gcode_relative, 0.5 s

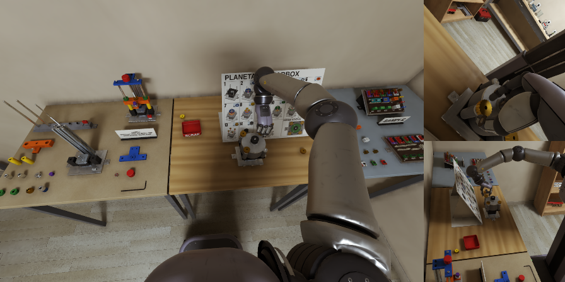R 512 -232 133, 0 0 -100, -100 -1 0, 17, tips 13 19 105, 13 61 105, 6 37 62, -8 34 55. Base. Camera 122 -6 670, 55 -4 -83, -7 -100 0

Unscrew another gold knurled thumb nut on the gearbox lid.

G91 G1 X0.3 Y-0.1 Z-1.7 A-0.3 B-0.4 C-62.9 S17.5
